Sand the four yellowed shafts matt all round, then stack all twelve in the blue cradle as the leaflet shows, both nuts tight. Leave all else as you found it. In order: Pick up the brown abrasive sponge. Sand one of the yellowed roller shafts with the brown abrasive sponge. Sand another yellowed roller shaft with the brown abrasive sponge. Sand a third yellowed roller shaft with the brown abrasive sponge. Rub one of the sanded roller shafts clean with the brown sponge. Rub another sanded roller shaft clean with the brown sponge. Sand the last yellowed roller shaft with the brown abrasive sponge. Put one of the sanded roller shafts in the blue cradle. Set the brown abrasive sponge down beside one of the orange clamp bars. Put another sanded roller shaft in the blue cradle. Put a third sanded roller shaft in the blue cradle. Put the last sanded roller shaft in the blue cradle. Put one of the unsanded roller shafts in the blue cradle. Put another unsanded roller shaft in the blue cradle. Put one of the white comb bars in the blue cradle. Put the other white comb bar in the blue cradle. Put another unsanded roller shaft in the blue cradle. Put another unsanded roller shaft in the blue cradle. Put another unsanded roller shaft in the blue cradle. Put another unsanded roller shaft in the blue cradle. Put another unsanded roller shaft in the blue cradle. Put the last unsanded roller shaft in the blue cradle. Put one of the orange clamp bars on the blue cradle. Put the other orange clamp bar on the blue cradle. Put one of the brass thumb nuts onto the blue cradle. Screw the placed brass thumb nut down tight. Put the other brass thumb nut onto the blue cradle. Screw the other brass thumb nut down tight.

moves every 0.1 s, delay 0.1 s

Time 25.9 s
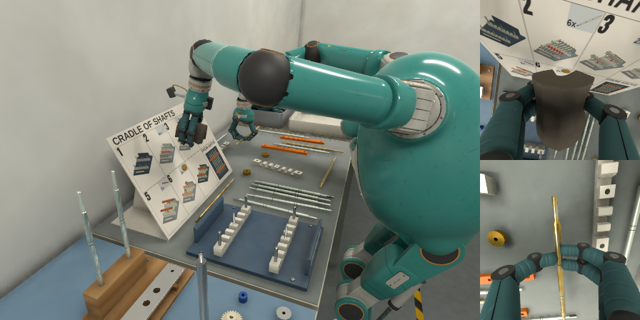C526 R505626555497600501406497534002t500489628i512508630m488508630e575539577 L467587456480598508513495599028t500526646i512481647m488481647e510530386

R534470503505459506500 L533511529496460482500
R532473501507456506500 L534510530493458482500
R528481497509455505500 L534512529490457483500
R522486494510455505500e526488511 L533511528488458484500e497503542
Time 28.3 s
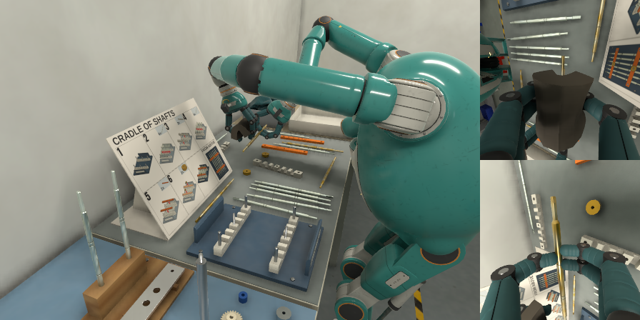C526 R520611528442580516574560470003t500489628i512508630m488509630e580522575 L506601499537592485415540535028t500526646i512481647m488481647e511540438

L503501507
hold
L500500500
hold
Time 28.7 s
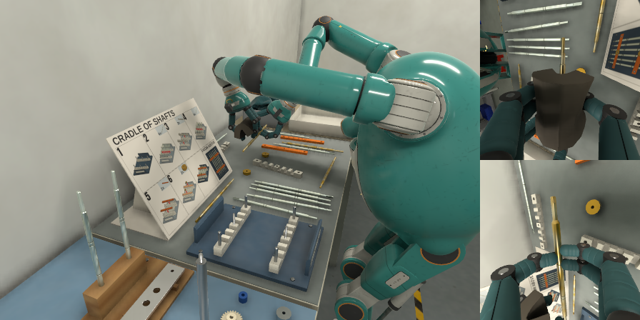C526 R520611528442580516574560469003t500489628i512508630m488509630e580522575 L508602503536592485415539535028t500526646i512481647m488481647e512541443

hold
R500500500500502500500 L501505499
R501500499500503500500 L504511498
R501500499500503500500 L506516497
R500500500500501500500 L507519497
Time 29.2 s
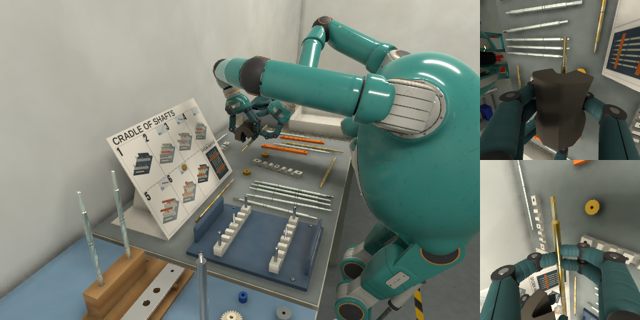C526 R521611528442580518573560467003t500489628i512508630m488509630e579522574 L509605503536592485415539535028t500526646i512481647m488481647e511542441

L508521497
R500500500 L508520497t500495499i500504499m500503499
Rt500517488i500487492m500484489 L506515497t500485495i500511496m500511496
L504509498t500474489i500520492m500520492
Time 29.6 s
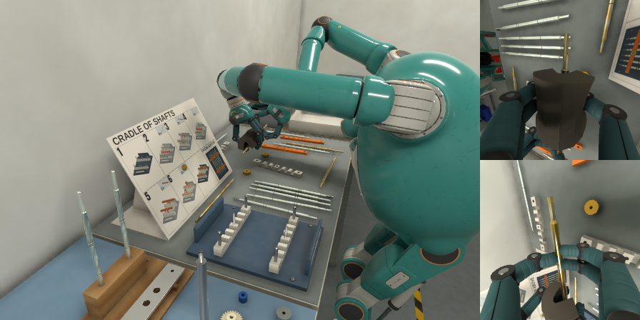C526 R521611528443580519573560467003t500489628i512508630m488509631e579522574 L511613502536592485415539535028t500526646i512481647m488481647e511545440

L503505499t500468484i500525489m500525489
L502504499t500477489i500519492m500519492
Lt500489496i500510497m500510497
L501502500t500499502i500503501m500502501
